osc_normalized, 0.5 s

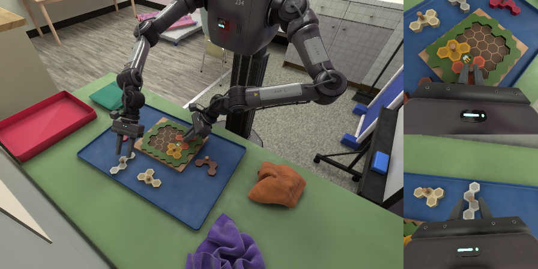R 730 -53 53, 63 24 -74, 36 -93 -1, 36. L 514 73 46, 49 -44 -75, -66 -75 0, 11. Base. Camera 950 504 710, -54 -43 -73, -63 78 1

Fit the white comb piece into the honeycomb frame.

[0.098, 0.026, -0.111, -0.002, -0.009, 0.000, 1.00, 0.001, 0.003, 0.000, 0.000, 0.000, 0.000, 0.54, 0.000, 0.000, 0.000]
